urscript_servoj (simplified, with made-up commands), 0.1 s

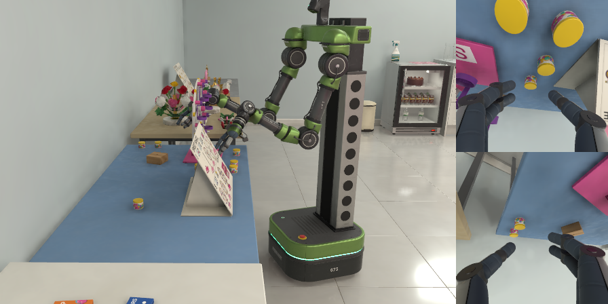R joints 5 19 101 -26 -66 -94, 731 -288 133, 71 20 -67, -27 96 0, 52, tips 0 -35 145, 12 34 147, -12 34 147. L joints -12 11 111 -41 -86 -86, 641 182 102, 60 -10 -79, 18 98 0, 52, tips 0 35 146, 12 -34 146, -12 -34 147. Torso joints 470. Base. Camera 1198 2136 706, -28 -92 -29, -96 29 0
right: servoj([0.0941, 0.3253, 1.7619, -0.4457, -1.1475, -1.6434])
right: rq_move(150)
right: set_thumb([0.000, -0.035, 0.145])
right: set_index([0.012, 0.034, 0.147])
right: set_middle([-0.012, 0.034, 0.147])
left: servoj([-0.2028, 0.1980, 1.9298, -0.7189, -1.5090, -1.4928])
left: rq_move(150)
left: set_thumb([0.000, 0.035, 0.146])
left: set_index([0.012, -0.034, 0.146])
left: set_middle([-0.012, -0.034, 0.147])
set_torso([0.470])
set_base([0.000, 0.000, 0.0000])

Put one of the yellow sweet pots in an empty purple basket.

right: servoj([0.0945, 0.3260, 1.7547, -0.4463, -1.1421, -1.6408])
right: rq_move(149)
right: set_middle([-0.012, 0.034, 0.146])
left: servoj([-0.2023, 0.1970, 1.9274, -0.7188, -1.5066, -1.4914])
left: rq_move(149)
left: set_index([0.012, -0.034, 0.147])
set_base([0.000, 0.000, 0.0002])
